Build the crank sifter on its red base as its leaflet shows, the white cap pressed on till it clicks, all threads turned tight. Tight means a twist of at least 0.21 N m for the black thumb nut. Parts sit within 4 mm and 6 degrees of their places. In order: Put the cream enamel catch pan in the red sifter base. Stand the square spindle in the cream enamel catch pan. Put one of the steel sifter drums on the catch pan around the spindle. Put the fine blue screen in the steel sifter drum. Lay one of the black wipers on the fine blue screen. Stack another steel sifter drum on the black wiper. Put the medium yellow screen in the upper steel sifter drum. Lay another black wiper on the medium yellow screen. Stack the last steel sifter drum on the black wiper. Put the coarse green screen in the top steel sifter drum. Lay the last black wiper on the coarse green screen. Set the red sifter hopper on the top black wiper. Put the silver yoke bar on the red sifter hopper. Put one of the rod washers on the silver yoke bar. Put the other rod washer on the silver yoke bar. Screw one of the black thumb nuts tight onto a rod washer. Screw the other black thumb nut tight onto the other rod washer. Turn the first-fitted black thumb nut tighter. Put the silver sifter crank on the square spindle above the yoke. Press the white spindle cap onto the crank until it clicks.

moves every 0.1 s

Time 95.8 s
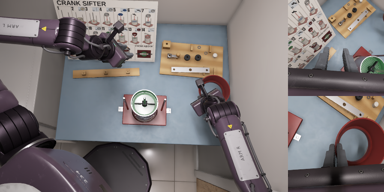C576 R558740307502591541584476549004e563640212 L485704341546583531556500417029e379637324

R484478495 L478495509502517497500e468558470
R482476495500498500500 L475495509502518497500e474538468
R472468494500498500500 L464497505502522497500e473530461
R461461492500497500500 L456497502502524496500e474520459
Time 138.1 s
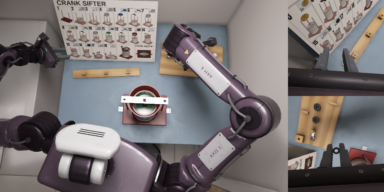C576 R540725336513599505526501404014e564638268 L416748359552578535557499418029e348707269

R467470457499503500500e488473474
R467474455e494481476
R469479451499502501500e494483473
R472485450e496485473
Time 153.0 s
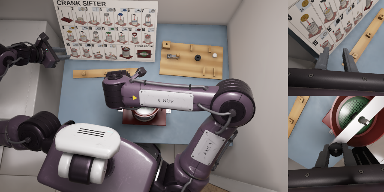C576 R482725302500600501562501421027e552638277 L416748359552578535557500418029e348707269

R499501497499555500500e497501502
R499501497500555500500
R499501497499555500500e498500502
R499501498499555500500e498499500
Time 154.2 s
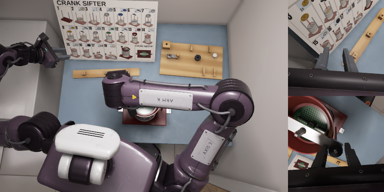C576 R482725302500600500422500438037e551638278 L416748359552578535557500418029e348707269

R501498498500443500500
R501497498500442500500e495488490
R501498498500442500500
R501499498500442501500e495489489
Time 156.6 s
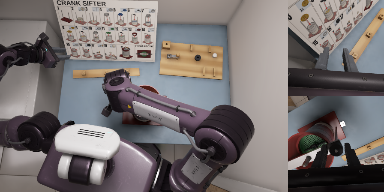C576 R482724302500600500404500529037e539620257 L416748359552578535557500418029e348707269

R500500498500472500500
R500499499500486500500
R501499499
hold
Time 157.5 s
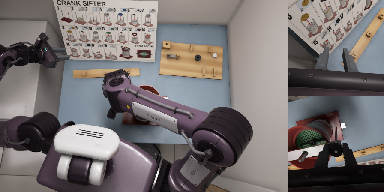C576 R482725301500600500404500529029e539620257 L416748359552578535557500418029e348707269

R501499499500557500500e509508513
R501499499500558500500
R502499499500558500500
R502499499500557500500
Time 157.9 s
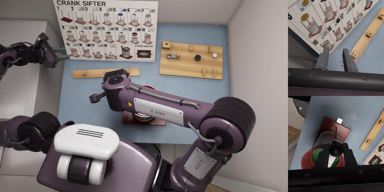C576 R481725302500600500462500592029e544624263 L416748359552578535557500418029e348707269

R502499498500558500500e506508511
R502499498501558500500
R502499498500557499500
R502499497500557500500
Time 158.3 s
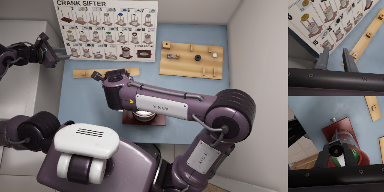C576 R481725302500600500547500588029e547628268 L416748359552578535557500418029e348707269

R502499497500558500500e504509511
R502499497500558499500
R502499496500558499500
R501499496500557500500
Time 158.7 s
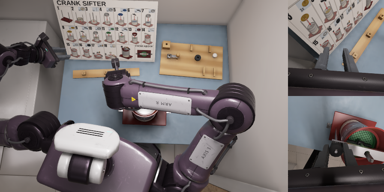C576 R482725302500600501598500518029e550633273 L416749359552578535557499418029e348707269

R501499496499557500500e501510510
R501499496499557500500e500509509
R500499496500557500500e500510509
R500499496499558500500e498504505
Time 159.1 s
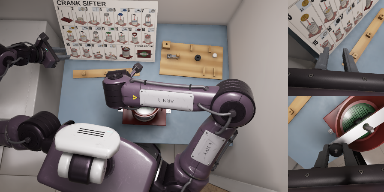C576 R482725302500600501576501435029e552637277 L416749359552578535557500418029e348707269

R500499496499558500500e497500502
R500499496500557500500e498501502
R499499497500557500500e497499500
R499499497500557500500
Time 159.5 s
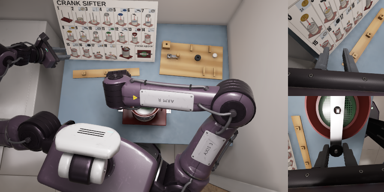C576 R482725302500600501497501400029e552637277 L416748359552578535557500418029e348707269

R499499497500557500500e497500501
R499499498500557500500e497498499
R499499498500558500500
R499499498500555500510e500507507
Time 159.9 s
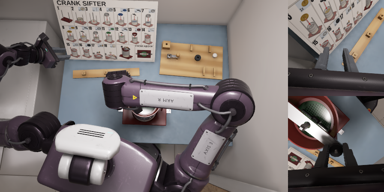C576 R482725302500600500421500439029e552639278 L416748359552578535557500418029e348707269

R500499498500542500508e498498499
R500499499500524500500e497494495
R500499499500489500500
R500499499500458500500e496491493
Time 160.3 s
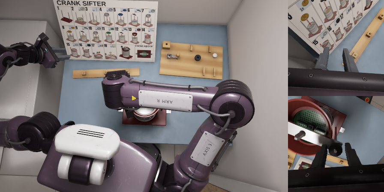C576 R482725302500600500415500447038e551637277 L416748359552578535557500418029e348707269

R501500498500445500500
R501500498500442500500
R501499499500442500500
R501499498500442500500
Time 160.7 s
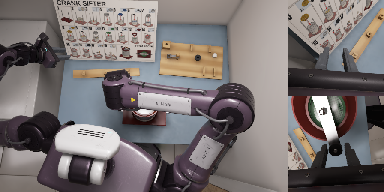C576 R482725302500600500488500401037e550634273 L416748359552578535557500418029e348707269

R501500498500443500500
R501500499500443500500e493489491
R500499499500442500500
R501499498500442500500
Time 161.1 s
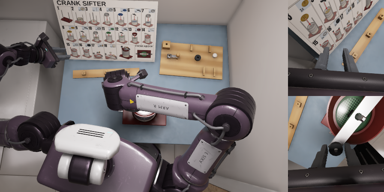C576 R482725302500600500570500428037e547629269 L416748359552578535557500418029e348707269

R501500498500443500500e493490488
R501499499500443501500
R501499499500443501500
R501500498500443500500e490490488
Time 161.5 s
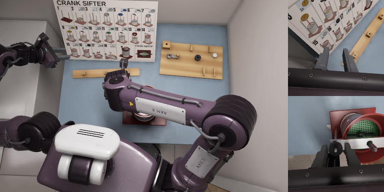C576 R482725302500600500600500508037e545625264 L416748359552578535557500418029e348707269

R500500498500442500500
R500499499500442500500
R501499499500443501500
R501499499500443501500
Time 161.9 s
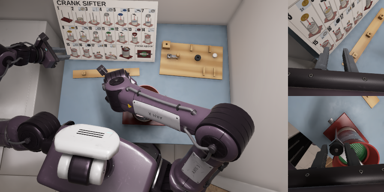C576 R482725302500600500556500583037e541621259 L416748359552578535557500418029e348707269

R501499499500442500500e496498498
R501500498500442500500e500501504
R500500498500443500500e500501503
R500500499500443500500e500501503
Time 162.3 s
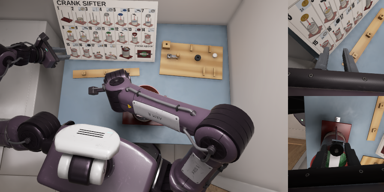C576 R482725302500600500471500596037e540621258 L416748359552578535557500418029e348707269

R501499499500442500500e500501502
R501499499500442500500e499500500
R501499498500443500500
R501500498500445500463
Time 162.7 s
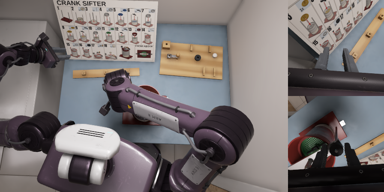C576 R482725302500600500408500538037e539620257 L416748359552578535557500418029e348707269

R500500498500457500500
R500499499500472500500
R501499499500486500500
hold
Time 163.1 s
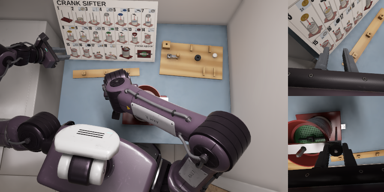C576 R482725302500600501400500502028e537619255 L416748359552578535557500418029e348707269

hold
hold
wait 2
R501500498500525500500
R501500498500550500500
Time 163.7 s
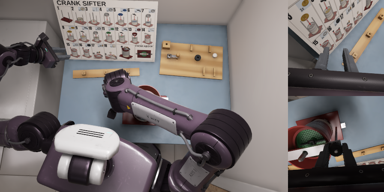C576 R482725302500600500404500529027e538619256 L416748359552578535557500418029e348707269

R501500498500557500500e508507513
R501500498500557500500
R501500498500558500500
R501500498500558500500
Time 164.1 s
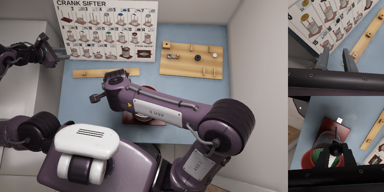C576 R481725302500600500462500592027e542623262 L416748359552578535557500418029e348707269

R501500498500557500500e507509513
R502500498500558500500
R502500498500558500500
R502500497500558500500e505509512
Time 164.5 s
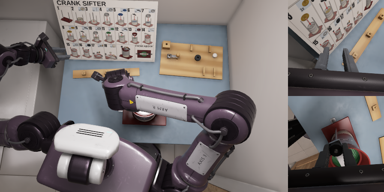C576 R481725302500600500548500588027e547627267 L416748359552578535557499418029e348707269

R501500497500558500500
R501500497500558500500
R501500497500557500500
R501500497500557500500e503510510
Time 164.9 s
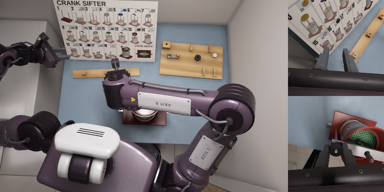C576 R482725302500600500598500518027e549632272 L416748359552578535557500418029e348707269

R501500497500558500500
R501500497500558500500
R500500497500558500500
R500500497500558500500e501509509
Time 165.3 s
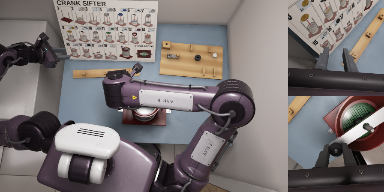C576 R482725302500600500576500435027e552637277 L416748359552578535557500418029e348707269

R500500497500557500500e498501502
R500500497500557500500e498500501
R500500497500557500500e499503504
R500500497500558500500e498500501
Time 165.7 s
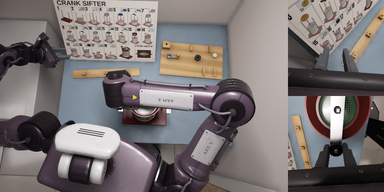C576 R482725302500600500509500400027e552638277 L416748359552578535557500418029e348707269

R500500497500558500500e498501502
R500500498500557500500e497499500
R500500498500557500500e498500500
R500500498500555500510
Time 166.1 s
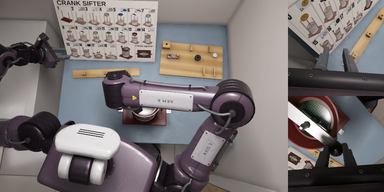C576 R482725302500600500421500438027e552638277 L416748359552578535557500418029e348707269

R500500498500543500500
R500500498500524500500
R500500498500489500500e497496498
R500499498500458500500
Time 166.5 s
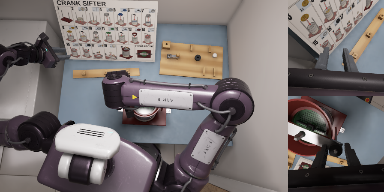C576 R482725302500600500411500455037e552639278 L416748359552578535557500418029e348707269

R501499499500445500500
R501499499500442500500e496489491
R501499499500443500500
R501499499500443500500e494489490
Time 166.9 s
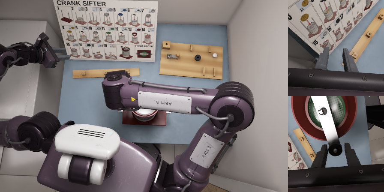C576 R482725302500600500488500401037e550635275 L416748359552578535557500418029e348707269

R501500499500442500500
R501500498500442500500e494489490
R501499498500443500500
R501499499500443500500
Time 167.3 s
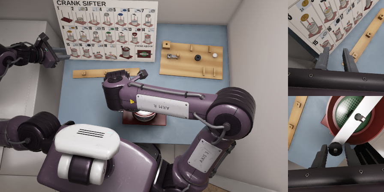C576 R482725302500600500569500428037e548630270 L416748359552578535557500418029e348707269

R500500499500442501500e492490489
R500500498500442501500
R501499498500443500500
R501499499500443500500e490490489
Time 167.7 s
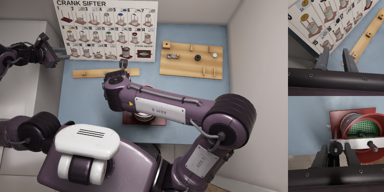C576 R482725301500600500600500509037e545626265 L416748359552578535557500418029e348707269

R501499499500443500500
R501500499500443500500
R501500498500442501500e489491488
R501499498500442501500e493494491
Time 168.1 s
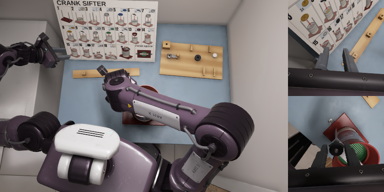C576 R482725302500600500556500583037e540621259 L416748359552578535557500418029e348707269

R501499498500443500500e496498497
R500500499500443500500e499501502
R500500499500442500500e500502503
R501499499500442500500e500501502
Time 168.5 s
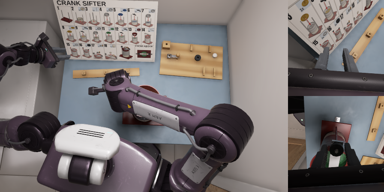C576 R482725302500600500470500596037e540621259 L416748359552578535557500418029e348707269

R501499499500443500500e500500502
R501500498500443500500
R500500498500442500500
R500499498499445500463
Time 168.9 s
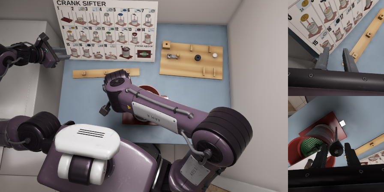C576 R482725302500600501412500547037e538620257 L416748359552578535557500418029e348707269

R501499499500458500500
R501499499500472500500
R501500499500486500500
R501500499
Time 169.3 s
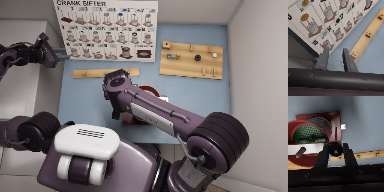C576 R482725302500600500400500502030e536618254 L416748359552578535557500418029e348707269

hold
hold
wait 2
R501500499500525500500
R501500499500549500500
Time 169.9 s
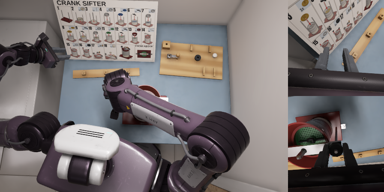C576 R482725302500600500402500519029e537619255 L416748359552578535557500418029e348707269

R501500499500556500500
R501500499500558500500
R501500498500558500500
R502500498500557500500e507508512
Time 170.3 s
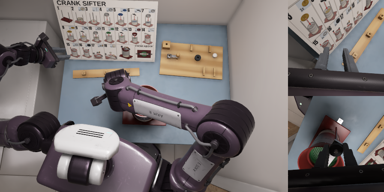C576 R481725302500600500452500588029e542623262 L416748359552578535557500418029e348707269

R502500498500558500500
R502500498500558500500
R502500498500557500500
R502500497500558499500e504509511
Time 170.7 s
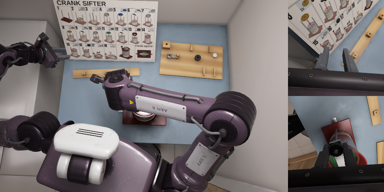C576 R481725302499600500537500593029e547627267 L416748359552578535557500418029e348707269

R502500497500558499500
R502500497500557499500
R501499497500557499500
R501499497500558499500e502509511
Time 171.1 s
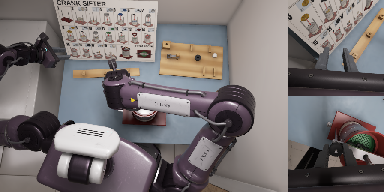C576 R482725302500600500596500529029e549632272 L416748359552578535557500418029e348707269

R501500496500558500500
R501500496500557500500
R500499496500557500500e500509509
R500499496499558500500e499508509
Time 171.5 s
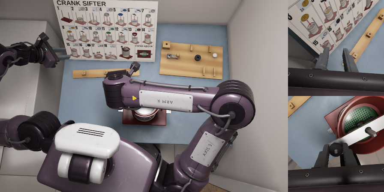C576 R482725302500600501583501444029e551636276 L416749359552578535557500418029e348707269

R500499496499558500500e500508508
R500500497499557500500e498501502
R500500497499557500500
R500500497500557500500e497499500
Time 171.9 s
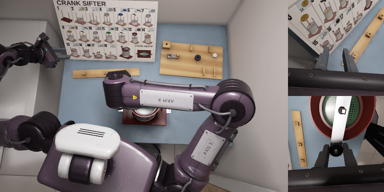C576 R482725302500600501508501400029e552639278 L416748359552578535557500418029e348707269

R500500497500557500500e497498499
R499500497500557500500e498502503
R500500498500558500500e498500501
R500500498500555500500
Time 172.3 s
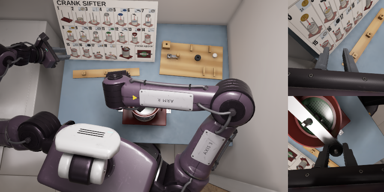C576 R482725302500600501428500431029e551638277 L416748359552578535557500418029e348707269

R500499498500543500500e500505505
R500499498500528500500
R500499498500514500500
hold
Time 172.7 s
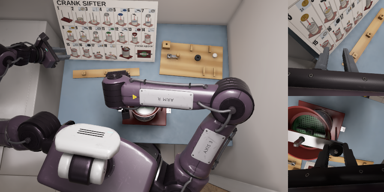C576 R482725302500600500404500471029e552640279 L416748359552578535557500418029e348707269

hold
R500499498500500500510
R500499498500500500508
hold
hold
